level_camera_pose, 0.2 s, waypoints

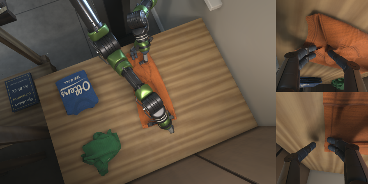R 167 948 26, 39 92 -4, -30 17 94, 29, tips 0 -24 145, 12 21 146, -12 23 147. L -3 949 375, -19 93 -30, 68 -9 -72, 30, tips 0 24 146, 12 -23 147, -12 -23 146. Base. Camera 973, 0 98 19, 100 0 0
R542737256539592496470517594029t500500500i500500500m500500500 L499737344481593470568491428030t500500500i500500500m500500500 B500500500

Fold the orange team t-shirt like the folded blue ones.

R542737257539592496470517594030i500502501 L498738343481593470568491428030m500499500
